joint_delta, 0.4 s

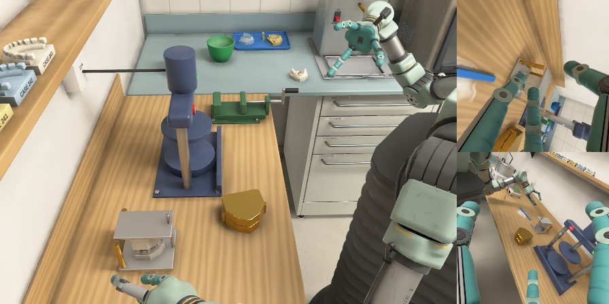R joints 40 32 -5 109 -89 104 -161, 407 -120 1215, -18 98 -10, 98 18 0, 142, tips 0 -82 147, 71 41 147, -71 41 147. L joints -9 35 63 109 -143 98 -27, 366 625 1023, 86 5 -51, 40 54 74, 44, tips 0 54 146, 13 -12 155, -16 -8 155. Torso joints 431. Camera -3 766 1677, 52 -54 -66, -72 -69 -1

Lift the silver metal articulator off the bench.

R499500500500500500499500 L547520435446482519682499t500500500i500500500m500500500
